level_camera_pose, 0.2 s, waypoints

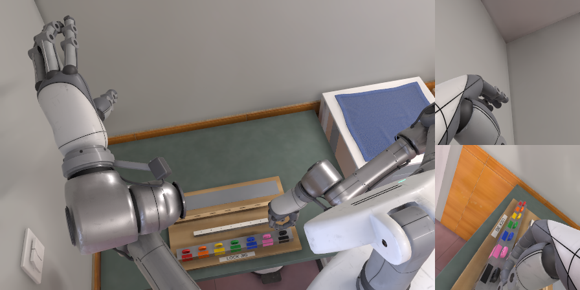R 111 1168 657, 0 100 0, -99 0 -17, 0, tips 19 45 122, 20 55 123, 7 47 76, -11 44 68. L -212 383 494, -4 17 98, 37 92 -14, 104, tips 9 10 133, 25 -112 135, 6 -113 135, -11 -113 131. Base. Camera 1235, -6 76 65, 100 8 0
R528792414500600500401500483000t500500500i500500500m500500500r500500500 L447596373496517598537592486104t500500500i500500500m500500500r500500500 B500500500

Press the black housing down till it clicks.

R528793414t500502499i500497499m500500497r500500498
